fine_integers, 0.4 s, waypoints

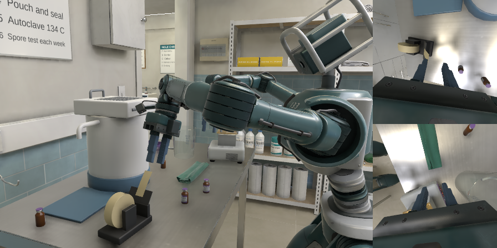R 460 -159 152, 4 16 -99, 100 0 4, 36. L 471 317 152, 9 32 -94, -21 -92 -33, 36. Base. Camera 126 971 379, 36 -92 -17, -93 -36 1
45994,-15918,15163,-21567,-21594,-2114,3608,47138,31674,15195,-27876,3169,-828,3632,0,0,0

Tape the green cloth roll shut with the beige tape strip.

45988,-15914,15163,-21566,-21596,-2113,3608,47107,33136,15343,-27737,1831,-520,3632,43,-2,-4
